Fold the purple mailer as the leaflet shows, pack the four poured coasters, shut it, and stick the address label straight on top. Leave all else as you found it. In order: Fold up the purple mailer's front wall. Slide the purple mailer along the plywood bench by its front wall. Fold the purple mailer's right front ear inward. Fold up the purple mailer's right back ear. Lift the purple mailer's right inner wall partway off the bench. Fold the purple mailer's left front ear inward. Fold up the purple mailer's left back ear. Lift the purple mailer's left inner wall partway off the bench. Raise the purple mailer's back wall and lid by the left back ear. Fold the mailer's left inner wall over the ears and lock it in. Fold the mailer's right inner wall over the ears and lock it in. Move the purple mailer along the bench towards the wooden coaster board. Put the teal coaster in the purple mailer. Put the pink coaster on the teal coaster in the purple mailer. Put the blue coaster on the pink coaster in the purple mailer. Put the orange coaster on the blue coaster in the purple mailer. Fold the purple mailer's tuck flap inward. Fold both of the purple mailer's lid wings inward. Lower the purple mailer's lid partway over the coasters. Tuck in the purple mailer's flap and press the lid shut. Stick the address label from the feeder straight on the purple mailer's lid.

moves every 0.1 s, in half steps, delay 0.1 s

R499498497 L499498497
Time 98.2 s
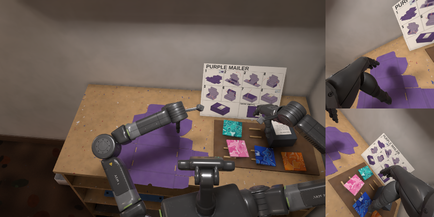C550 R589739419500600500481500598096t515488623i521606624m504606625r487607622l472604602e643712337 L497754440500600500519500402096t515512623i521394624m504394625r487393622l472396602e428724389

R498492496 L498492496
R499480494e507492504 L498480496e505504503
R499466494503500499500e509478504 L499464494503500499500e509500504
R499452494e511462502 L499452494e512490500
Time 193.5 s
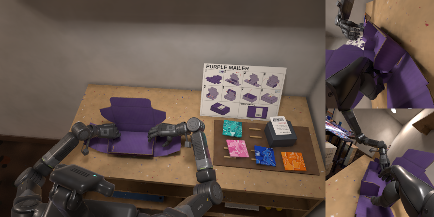C550 R474785431453588497413454518062t519510625i521588625m504586626r487586622l472588609e526772358 L416799457510578561401501515000t517463606i519449608m507455563r490457556l478458550e334774381

Rt548562469i505547477m500554486r497535493l493518492
Rt519571456i504536477m501548481r496547480l491526485
Rt490556461i502516488m501527484r496539477l492523483
Rt483531479i501508492m500510491l495516484
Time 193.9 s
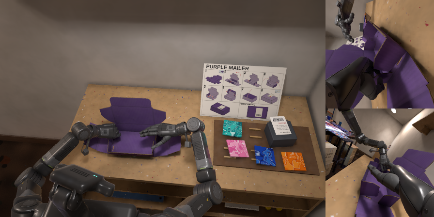C550 R474785431453588497413454518043t574583587i526638602m504644611r484632609l464611598e526772358 L416799457510578561401501515000t517463606i519449608m507455563r490457556l478458550e334774381

Rt492510493m500507493r499507493l497510489
Rt494504499l498505494
R498516499t495502500r500501499l499502497
R500550500r500500499
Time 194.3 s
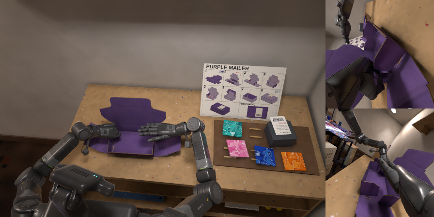C550 R474785431453588497413454518030t558603575i527643597m504653602r482645598l460622587e526772358 L416799457510578561401501515000t517463606i519449608m507455563r490457556l478458550e334774381

R499578502l500499500
R501586503l500499500
R498574506l500503496
R500552512502500501500
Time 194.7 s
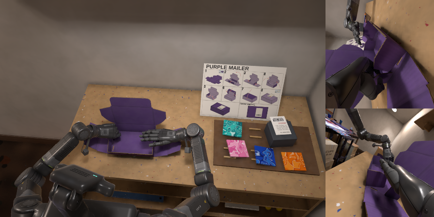C550 R474800431452588497413454518029t555604575i527644597m504653602r482645597l461618591e523776357 L416799457510578561401501515000t517463606i519449608m507455563r490457556l478458550e334774381

R501532517l499504495
R501522520
R503520521
R502524518l499502497 L501510498
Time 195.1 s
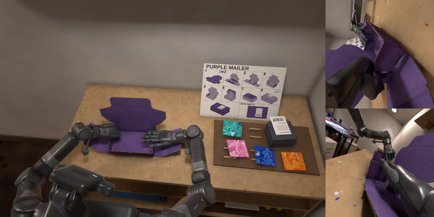C550 R474806436451587498414452517029t555605573i527644597m504653602r482645597l462622587e519776360 L416799457510578561401501515000t517463606i519449608m507455563r490457556l478458550e334774381

R501526513l498502497
Rl497501498
Rt501498503l497497502
R500520500l496497502
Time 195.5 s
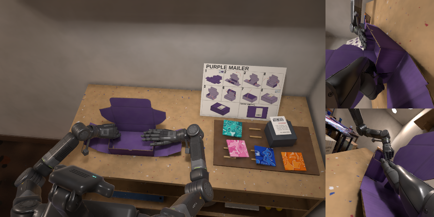C550 R475807438451587500414452517028t554606572i527644597m504653602r482645597l463624584e518776362 L416799457510578561401501515000t517463606i519449608m507455563r490457556l478458550e334774381

Rt503497504l495499499 L500510500
Rl494499498
Rl494499498
Rl495499498
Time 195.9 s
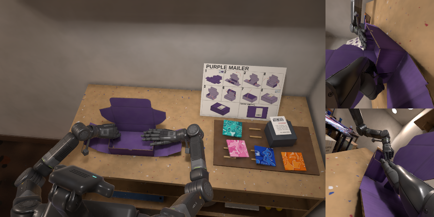C550 R475807438451587500414451516028t554605573i527644597m504653602r482645597l461624584e518776362 L416799457510578561401501515000t517463606i519449608m507455563r490457556l478458550e334774381

Rl496497501 Lt502493497i502509494
Rt504496504l496499497 L500506500t500498500i500502499
Rl496498499 L500500500t500501500i500499500
Rl497501496 L500490500t500502500i500498500
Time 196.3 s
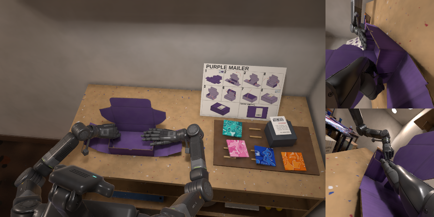C550 R475808438451587499414452517028t553606573i527644597m504653602r482645597l458623584e517775362 L416799457510579561401501515000t517463606i519449608m507455563r490457556l478458550e334774381

Rt506495504l498504493 L500474500t500503500i500498500
R498512492498498496500t507495504l499501499 L499444497t500503500i499498500
R499512490t507494505l500499502 L493426496497500501500t500506500i499491500m500501503r500501502l500501501
Rl501497504 L472430496484494502500t499511500i498486500m500501505r500502506l501502505
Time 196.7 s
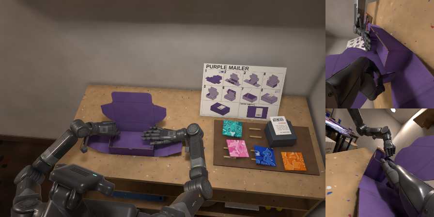C550 R474808439451587497414452518029t554605574i527644597m504653602r482645597l455626578e517775363 L415790457509579560401500515003t517468606i519444608m507456564r490458556l478458551e333771383

Rl502497504 L450444496472490503500t499514501i498483500m500500506r500501504l500501504
Rt507495504l502498504 L436450496467486503500t498511500i498487499m500500506l501502504
Rl502499504 L431452496465486503500t500505500m500500506r500502503l501501504
Rl503498504 L431456496465486503500t501500500i500497500r500502504l501501504
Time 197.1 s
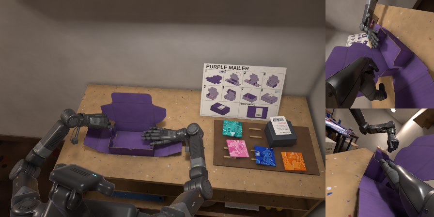C550 R474808439451587496414452518029t556604574i527644597m504653602r482645597l457625581e517775363 L405781456504589546400501508025t515481607i517427607m507456571r490459560l478461555e331765386

Rl503497504 L427464496467486503500t501499500
Rt505495504l503497504 L413484494476486501500r500500502
Rl502498503 L401502491483486501500l500500501
Rl501498503 L393512488486486500500r500499501
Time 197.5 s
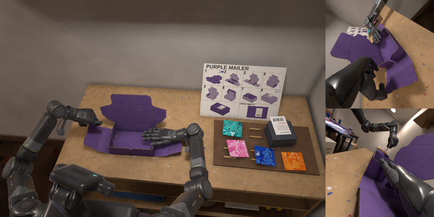C550 R475808438451587497414452518029t556604574i527644597m504653602r482645597l461624583e517775363 L389776455499596528400500498025t517481607i517425608m506456574r490461565l479461559e326758387

Rl500498504 L393512488487488499500r500499501
Rl500499502 L393512488487488499500
Rl500497504 L407510490488488500500
Rl499497504 L444504495
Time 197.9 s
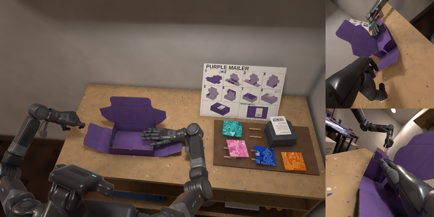C550 R474807438451587498414452517031t557603575i527644597m504653602r482645597l462625583e517775363 L367779452498598518401500489025t517481607i517425608m506456574r490460566l479461560e316757379

Rl498497503
hold
Rt504497503l498498501 L504498500
Rl498498502
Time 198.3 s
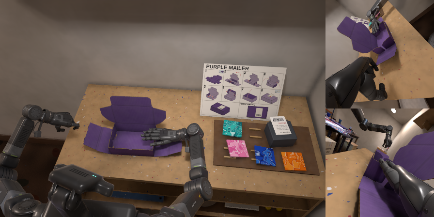C550 R474807438450587498414452518030t557603575i527644597m504653602r482645597l461623585e517775363 L362780452498599517401500487025t517481607i517425608m506456574r490460566l479461560e313756376

Rt502497503
Rt502496504l499497503
Rt502497504l499497503 L504496498
hold
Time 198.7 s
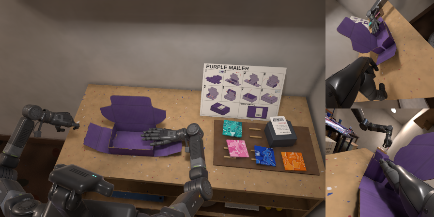C550 R474807438451587498414452517030t555604574i527644597m504653602r482645597l460622585e517775363 L362780452498599517401500487025t517481607i517425608m506456574r490460566l479461560e313756376

Rl499497503
L501498498
Rt504496503
R502518494l500497503
Rt505496503 Lt500501502i500499503m500500502
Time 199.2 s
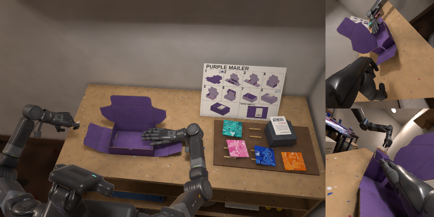C550 R474807438451587498414452517029t554604575i527644597m504653602r482645597l460621586e517775363 L362779452498599517401500487025t517481607i517425608m506456574r490460566l479461560e313756376

Rt504496503 Lt501506510i500491512m499498516
Rt505496503 Lt501517516i502479516m498485537
Rt503496503l500499502 Lt499526513i504474511m499453545
Rt505496503 Lt501523506i506482504m501443532
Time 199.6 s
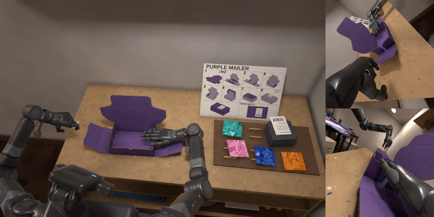C550 R474807438451587498414452517029t554604574i527644597m504653602r482645597l460621587e517775363 L362780452498599517401500487040t518488618i517413621m505454594r490460566l479461560e313756376

Rt504496503 Lt499514500i505493500m502456511
Rt506496503l499499502 Lt498506499i503498500m501479501
Rt504497503
Rt505497503l499498502 Lm500498500
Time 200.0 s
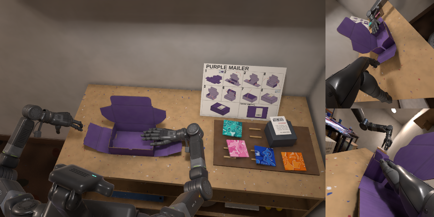C550 R474807438451587498414452517030t555603574i527644597m504653602r482645597l460623585e517775363 L362780452498599517401500487096t516512623i523395624m506396625r490460566l479461560e313756376

Rt503497503l499498502
Rt501498503
Rt503497502l499498502
Rt501498503l499497503 L503516502
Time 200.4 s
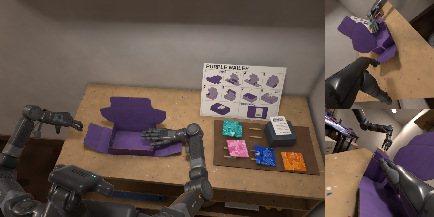C550 R474807438451587499414452517030t556603575i527644597m504653602r482645597l461624584e517775363 L362779451498599517401500487096t515513623i523394624m506394625r490460566l479461560e313756376

Rt500498503l499498502 L502542504
Rl498497503 L501562506
Rl498498501 L501564506
Rt501498502 L502556504
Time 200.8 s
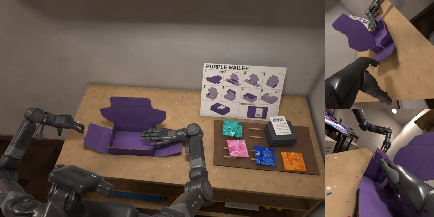C550 R474807438451587499414451516030t554603575i527644597m504653602r482645597l461623585e517775363 L362787452498599517401500487096t515513623i523394624m506394625r490460566l479461560e313758375

Rt501499502 L502546501
Rt499499502l498498500 L508532498
L520514499
Rt497500502l499498500 L530492498500504500500
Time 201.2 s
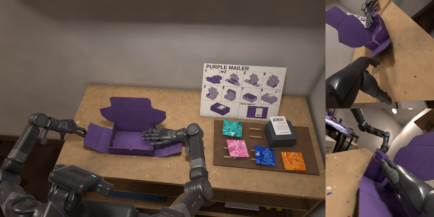C550 R474807438451587499414452516029t553604575i527644597m504653602r482645597l460623585e517775363 L362796452498599517401500487096t515513623i523394624m506394625r490460566l479461560e314762374

Rt498500501l499499500 L533472500501508498500
Rt498500501l499499499 L535460501500510496500
Rl499500498 L537458502500510496500
Rt499500501l499500498 L528470501
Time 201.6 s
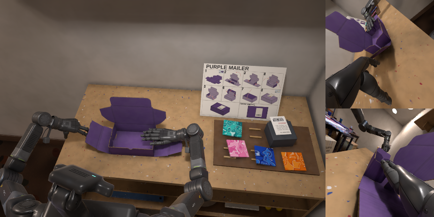C550 R474807438451587500414452516028t550605575i527644597m504653602r482645597l460624584e517775363 L369793452500599517400502491096t515513623i523394624m506394625r490460566l479461560e316762376

Rl498500497 L516484501501504498500
Rt500500501l498500497
Rt501499501l498501497
Rt502498502l500499500
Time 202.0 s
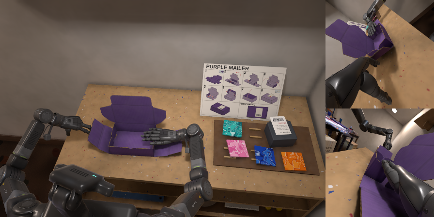C550 R475808438451587498414452517027t548607574i527644597m504653602r482645597l458625581e517775363 L372789453502598518400503495096t515513623i523394624m506394625r490460566l479461560e318761378

Rl501498502
Rl501497504 Lt500499500i500503501
R503512492498500496500t501498503l501498503 L521500497500502496500t500494502i500508501m500506500
R502516489497500493500t501498504l501498503 L550500497500506488500t500489502i500513501m500512500
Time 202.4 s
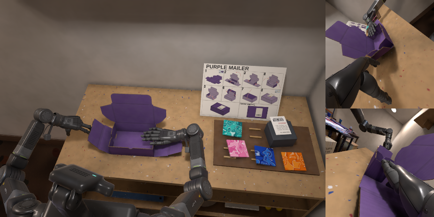C550 R474808438451587497414452518027t549606573i527644597m504653602r482645597l458625580e517775363 L372789453502598518400503495096t515512623i523396625m506394625r490460566l479461560e318761378

Rl501498504 L570498495499508483500t500485501i500512500m500511500
Rl501498504 L569494497500510481500i501510500m500511500e525514514
R503518492t503496504l501498504 L566486497501508479500t500492499i501504500m500511500
Rl501497504 L562478497501506479500i500504500m500505500
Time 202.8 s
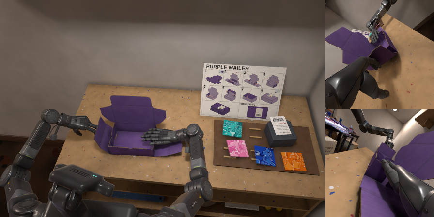C550 R475808438452588497413453518027t549607574i527644597m504653602r482645597l460625582e517775362 L385788452515597517401515500070t515496625i524412626m506410626r490460566l479461560e322764380

R503518492496500495500t504496504l500497504 L560476496500506481500t500499500i499500500m500500499
Rt504497504l500497504 L557480496499508480500t500493500i500504500m500502499l500500499
Rl499497504 L556486498499510480500t501485499i500507499m500506499r500500497l501500498
Rt503497504 L553492499499508480500t501477498i499511499m500510499l501500497
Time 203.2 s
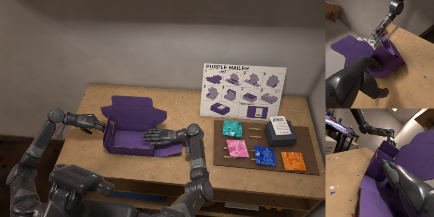C550 R475808438452588497413453518027t549606574i527644597m504653602r482645597l461624583e518775362 L398784451530594515404529505059t515490624i524415626m506416625r490460566l478461559e327767382

Rt504496503 L552500498499506480500t500504500i500499500m500498501r500500501l500500501
R500520493t505496503 L549510498499508480500m501493502r500500502
Rt507495503l499497504 L547518497499508483500m501492501r500500502
Rt506496503 L547522497499506483500i501494500m500498500r500500501
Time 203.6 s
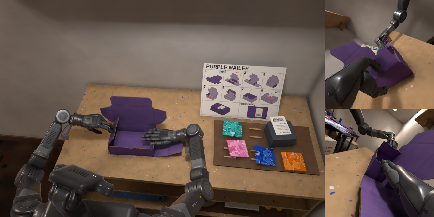C550 R475808438452588497413453518028t548606574i527644597m504653602r482645597l461624583e518775362 L408785451543589512410542510054t515488624i523422625m506416626r490460565l478461559e334771384

Rl498496505 L545528496499506487500i501491500
Rt507496503 L543530497498506492500i501491500
Rt505497503l498495506 L530522498i501494500
Rt505497503 L517512499
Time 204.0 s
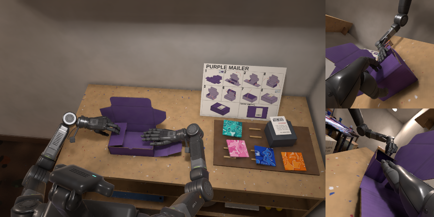C550 R475808438452588498413453518029t550605574i527644597m504653602r482645597l460624584e518775362 L416789450551585509414550513061t515491624i524413625m506415625r490460566l478461560e340775384

Rt503498503 Li500501500
Rt501498502l499494506 Li499504500
Rt500499502 L500502500
hold
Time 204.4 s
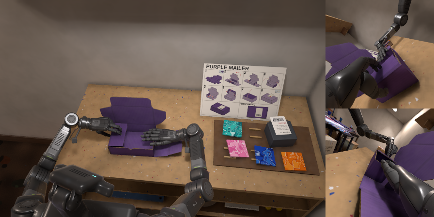C550 R475807438452588498413453517028t549605575i527644597m504653602r482645597l460622586e518775362 L417790450551585509414550513061t515491624i524414625m506415625r490460566l478461560e342776384

L504504500500502504500t500495500i500506500m500505500
L511508498498504511500
L516512498496504517500t500495500i500506500m500505500
L513512499498502518500t500496500i500499500m500499500
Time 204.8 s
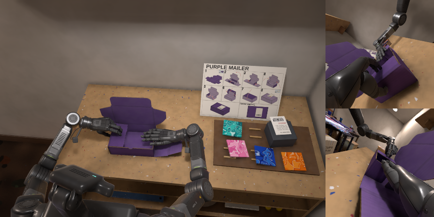C550 R475808438452588498413453517027t548606575i527644597m504653602r482645597l460622586e518775362 L418791450548588508412546514053t515487624i524418625m506419625r490460566l478461560e342775385

L507510500501500517500t500495500i500502501m500502500
L504512500502500518500t500493499i500503500m500503499r500500499l501499499
L504512500502500518500t500494500i500505500m500505499r500500498l501499498
L504512500504500517500t500494500i500505500m500505500
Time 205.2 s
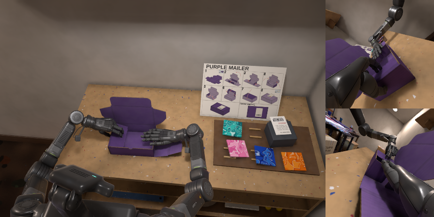C550 R475808438452588498413453517027t548606574i527644597m504653602r482645597l460622586e518775362 L419793450536593508407535514049t515484624i524420625m506420625r490460565l479461559e343773387

Rl500497503 L503512502504500517500t501495500m500503500
L502512501502500518500t501494500m500503500r500499499
Rl500498503 L503510502501500517500t501493500i499504500m500503500
L502510501501500517500i499504500m500503500l500500499
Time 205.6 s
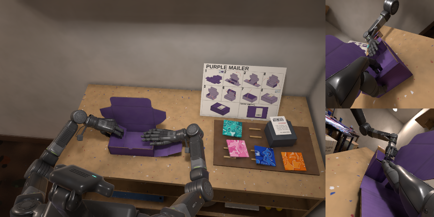C550 R475808438452588498413453517027t548606574i527644597m504653602r482645597l460622586e518775362 L418796450525596510404524515043t515481624i524423625m506424625r490459564l479460558e344770389

L501508503504500517500t500494499i500505499m500503500
L501508503504500517500t500494499i500505499m500503500
Rl499496504 L501506503504500517500t500494499m500503500
L501506503502500516500t500494499i500504500m500503500
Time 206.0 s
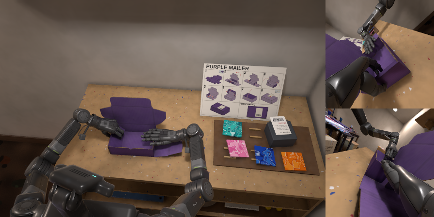C550 R475808438452588498413453517027t548606574i527644597m504653602r482645597l460624584e518775362 L418797450514598512402512515036t516478624i524427625m506428625r490459563l479460557e345768391

Rl499496504 L499504502501500513500t500493499i500505500m500503500r500500499e500486507
L499504502502500511500t500492498i499505499m500504499
Rl499497504 L497502501502500511500t500490498i499505499m500504499r500500499l500500499
L497502501502500511500t500490498i499506499m500504499
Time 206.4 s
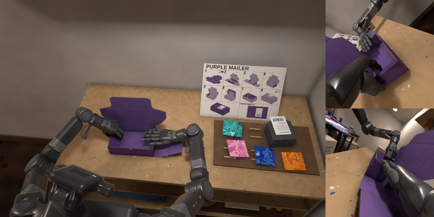C550 R475808438452588498413453517027t548606574i527644597m504653602r482645597l460623585e518775362 L417798451505599513401503515028t516474623i523430625m506431625r490459563l479460557e345766392

L499502502501500510500i500506499m500504499r500500499
L499500502500500507500t500491498i500507499m500505499
Rt502498502 L497500501501500506500t500490498i499507499m500505499
L497500501t500488498i499507499m500505499r500500499l500500499
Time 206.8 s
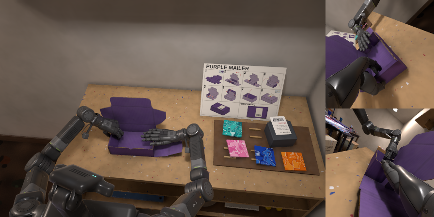C550 R475808438452588498413453517028t548606574i527644597m504653602r482645597l460624584e518775362 L416798451499599514401497515020t516470623i524434624m506435624r490459562l479460556e346764393

L497500501501500503500t501487497i499507499m500505499
Rl499495505 L497500501t501487496i499507498m500506499
L497500501t501486496i499508498m500506499r500499499
L497500501499500502500t501485495i500508498m500506498
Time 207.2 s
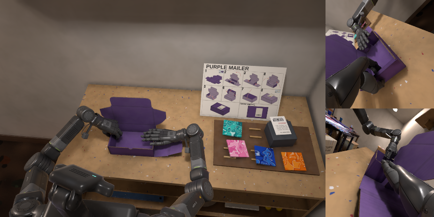C550 R475808438452588498413453517028t548606574i527644597m504653602r482645597l460623585e518775362 L415798451497599515401495515010t516465622i523439624m506440623r490459561l478460555e345764394

L498500499t501484495i500507498m500506498l501499499
Lt501483494i499507498m499506498
Lt501482493i499508498m499506498r500500499
Lt501481492i499509497m499507497
Lt502479492i499510497m500508497
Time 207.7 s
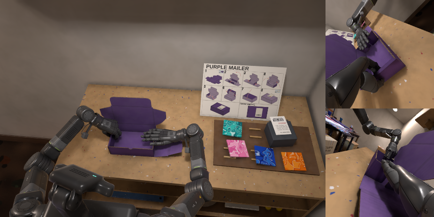C550 R475808438452588498413453517027t548606574i527644597m504653602r482645597l460622586e518775362 L415798451497599514401494515004t515462622i523442624m505443623r490458559l479459554e345764394

Lt502478491i498511496m500509497l500500499
Rl499497504 L500500500499500494500t502477490
L497498501498500484500t502475489i498512495m500510496
L496496500497500475500t503474488i498513495m499511495r500500499
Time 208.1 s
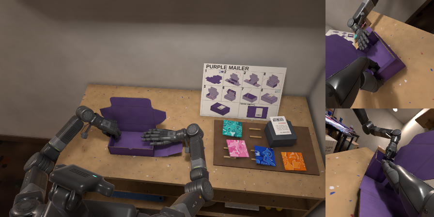C550 R475808438452588498413453517028t548606574i527644597m504653602r482645597l460624584e518775362 L415798451499599514401497515004t515462623i523443624m506443624r490458559l479459553e345764393

L494496501496500469500t503473487i498514494m499512494
L494494501495500468500
L496494502496500473500t503471486i498515494m500514493
Rt502499502 L496494502497500479500
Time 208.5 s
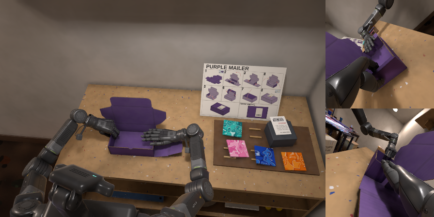C550 R475807438452588499413453517028t548606574i527644597m504653602r482645597l460624584e518775362 L414797451519598511403517515003t515461623i523443624m506443625r490458559l479459553e342768390

L497496501498500482500t503469484i497516493m499515492r500500499l500499499
L497496501497500486500
L498498499498500492500t503468483i496517492m496517490r500500498
Rt502498501 L498498499
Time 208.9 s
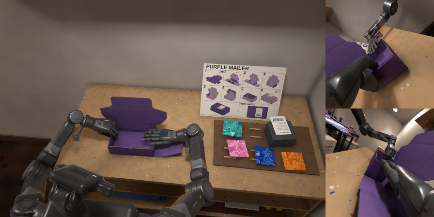C550 R475808438452588499413453517027t549606575i527644597m504653602r482645597l460624584e518775362 L414797451529595510405528515003t516461623i524443625m510443625r490457558l478459552e341770388

Rt503498501 Lt504467482i496519491m495518489l500500499
hold
Rt504498502l500495505 Lt504466481i499520490m497519488
Lt506465480i502522489r499500498
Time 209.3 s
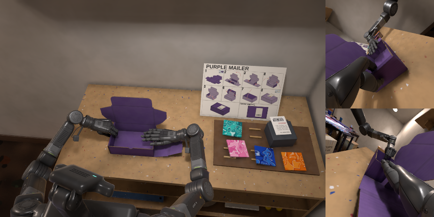C550 R475808438452588499413453517028t549606574i527644597m504653602r482645597l460624584e518775362 L414797451530595510405528516003t514461623i517442624m504442625r490457557l478458552e341771388

L501500503499498502500t506470485i503519492m501516491
L502506501500498504500t504476489i503515494m501513493
Rl499496503 L503510499501498510500t503479491i502512495m501512493
Rt503497502 L503514499501500510500t502482493i502511495m501510494
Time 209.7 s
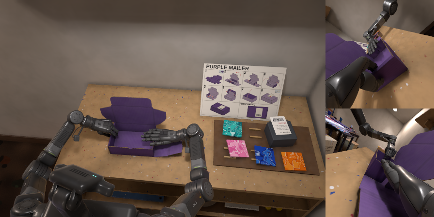C550 R475808438452588498413453517027t550606574i527644597m504653602r482645597l461622586e518775362 L414798451527596510404525515003t515461623i523443625m506443625r489457556l478458551e341770388

Rl499495504 L502516497499500509500t501484494i499509497
Rt503497503l498497503 L501522498499500502500t500485494i499508497m499509495
Rt503497504l498498502 L499524497497500498500t500486495i499507497
Rl499499502 L499524497t500487495m500508496
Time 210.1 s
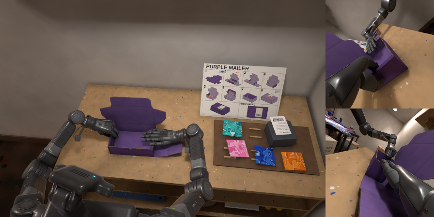C550 R475808437452588497413454517027t549606573i527644597m504653602r482645597l460620587e518775362 L414798451525596512404523515004t515462623i523443625m506443625r490457556l478458551e342770388

Rt502498504l499499502
Lt500487496i499507498
Rl500497504 Lt500488496i499506498
Rt503497503
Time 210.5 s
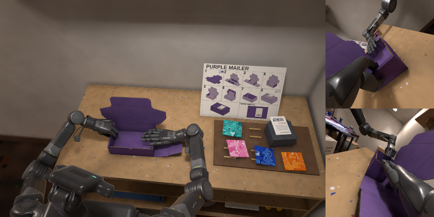C550 R475808437452588497413453517027t549606574i527644597m504653602r482645597l460622585e518775362 L414798451526596512404524515004t515462623i524443625m507443625r490457556l478458551e341770388

Rt502497503l500497504 L499526497t501483494i498509497m499510495
Rt504496503l500498503 L499530497496502507500t501481492i498510496m499511494
Rt506496502 L499536497493502510500t503479491m499510495
Rt507496502 L499542497492502505500
Rl500497503 L498546496491500499500
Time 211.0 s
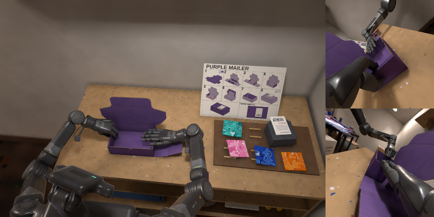C550 R475807437452588498413453517028t549605575i527644597m504653602r482645597l460624584e518775362 L414798451524596512404522516004t515461623i523443625m507443625r490457555l478458551e342770388

Rt506497502
Rt506497502l500496504
Rt504497503l500496504
Rt505497503l500496505
